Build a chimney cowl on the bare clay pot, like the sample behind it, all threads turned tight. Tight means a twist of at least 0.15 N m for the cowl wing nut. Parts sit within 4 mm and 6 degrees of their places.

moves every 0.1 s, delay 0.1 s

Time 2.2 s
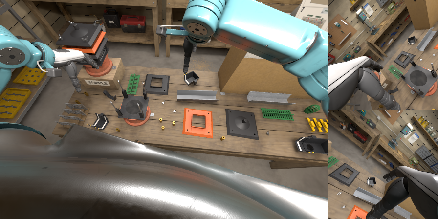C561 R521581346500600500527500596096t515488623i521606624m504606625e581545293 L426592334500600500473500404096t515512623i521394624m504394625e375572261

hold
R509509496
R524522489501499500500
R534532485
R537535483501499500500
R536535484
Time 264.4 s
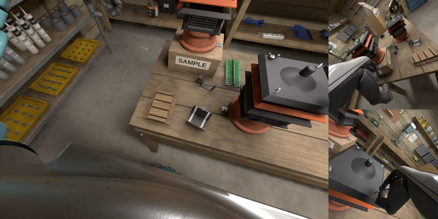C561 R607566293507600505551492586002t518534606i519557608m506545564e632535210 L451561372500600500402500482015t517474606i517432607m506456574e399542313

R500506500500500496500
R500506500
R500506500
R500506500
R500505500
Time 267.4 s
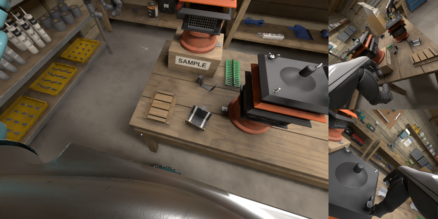C561 R612564300508599514550484585056t513499624i515596625m506544574e632535210 L451561372500600500402500482015t517474606i517432607m506456574e399542313

R491500518t502497500
R502500520t503499501e500498519
R513501515t503501501e500498506
R520500506t502504501e500499494
R519501494t501505501
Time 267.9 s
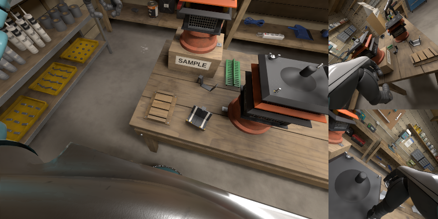C561 R612564308508599513550484585062t517493624i515596625m506544574e633535219 L451561372500600500402500482015t517474606i517432607m506456574e399542312

R513501484
R502501480t497502500
R491500482
R483500491
R480500501t499497500
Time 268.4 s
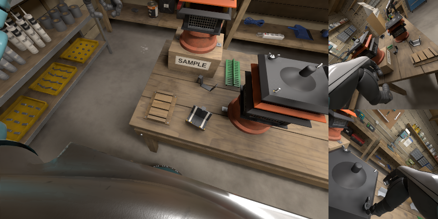C561 R613564301508599514550484585055t514500625i515596625m506544574e632535210 L451561372500600500402500482015t517474606i517432607m506456574e399542313

R485500512t501497500
R493500519t502498500
R505501520t503500500
R515501514t503502500
R519500502t502503501
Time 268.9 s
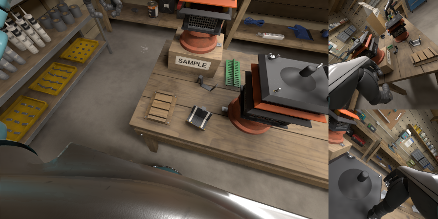C561 R610564307508599513550485585061t515494624i515596625m506544574e633535218 L451561372500600500402500482015t517474606i517432607m506456574e399542312

R519500491t500504501
R510500484
R500501480t496502500
R489501484t496500499
R482500492t497498499
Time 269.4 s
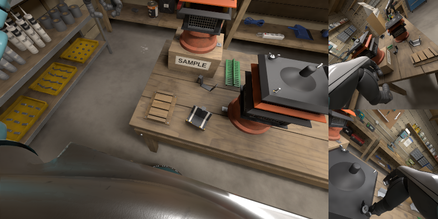C561 R615564302508599514550484585054t516500625i515596625m506544574e632535211 L451561372500600500402500482015t517474606i517432607m506456574e399542313

R481500505t499496499
R485500515t501496500
R496500519t503498500
R507500519t504501501
R517500511t503503501
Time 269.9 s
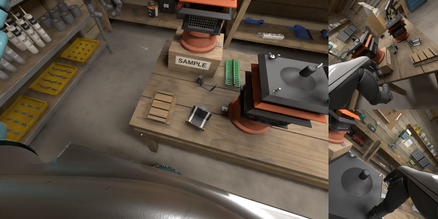C561 R609564306508599513550484585062t514493624i515596625m506544574e633535217 L451561372500600500402500482015t517474606i517432607m506456574e399542313

R521501501t501504501
R517501489t499504501
R508500481t498503500
R496500481t497502500
R486500485
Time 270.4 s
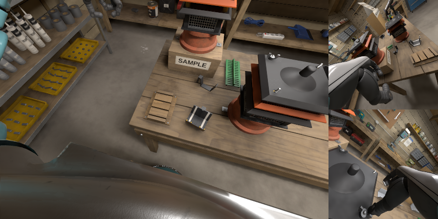C561 R616564303508599514550484585055t517499625i515596625m506544574e632536212 L451561372500600500402500482015t517474606i517432607m506456574e399542313

R481501496t498498499
R481500506t500496499
R487500513
R494500513t505498500e501498515
R498500509t508501501e500497509
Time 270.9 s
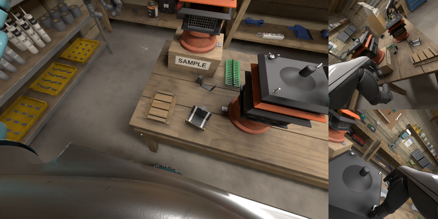C561 R609565303508599513550485585061t508494623i515596625m506544574e632536215 L451561372500600500402500482015t517474606i517432607m506456574e399542313

Rt510503502
Rt511505502
Rt511507502
Rt511508502
Rt511509502
